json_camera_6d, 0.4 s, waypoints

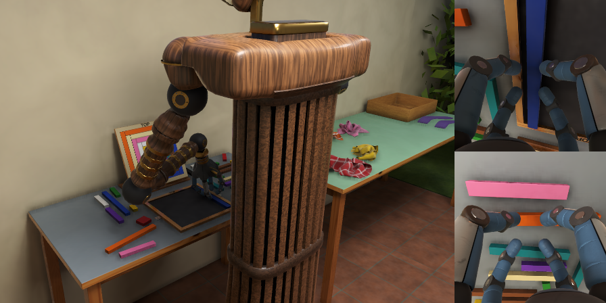R 158 141 1992, -1 93 36, -100 -3 5, 48, tips 0 -34 179, 34 0 178, 0 34 178, -34 0 178. L -82 196 1913, 17 85 50, -7 52 -85, 46, tips 0 33 179, 32 0 179, 1 -33 179, -33 0 179. Base. Camera 1715, 1 -93 -36
{"right": {"position": [0.158, 0.141, 1.992], "rotation": [-0.060, 0.360, -0.931, -0.998, -0.031, 0.052], "gripper": 0.048, "thumb": [0.000, -0.034, 0.179], "index": [0.034, 0.000, 0.178], "middle": [0.000, 0.034, 0.178], "ring": [-0.034, 0.000, 0.178]}, "left": {"position": [-0.082, 0.196, 1.913], "rotation": [0.983, -0.115, -0.145, -0.065, 0.518, -0.853], "gripper": 0.046, "thumb": [0.000, 0.033, 0.179], "index": [0.032, 0.000, 0.179], "middle": [0.001, -0.033, 0.179], "ring": [-0.033, 0.000, 0.179]}, "base": [0.000, 0.000, 0.000]}

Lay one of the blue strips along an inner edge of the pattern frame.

{"right": {"position": [0.159, 0.142, 1.993], "rotation": [-0.065, 0.357, -0.932, -0.998, -0.038, 0.056], "gripper": 0.048, "thumb": [0.000, -0.034, 0.179], "index": [0.034, 0.000, 0.178], "middle": [0.000, 0.034, 0.178], "ring": [-0.034, 0.000, 0.178]}, "left": {"position": [-0.070, 0.193, 1.924], "rotation": [0.983, -0.114, -0.145, -0.065, 0.517, -0.853], "gripper": 0.045, "thumb": [0.000, 0.033, 0.179], "index": [0.032, -0.001, 0.179], "middle": [0.000, -0.032, 0.179], "ring": [-0.033, 0.000, 0.179]}, "base": [-0.001, 0.000, 0.000]}
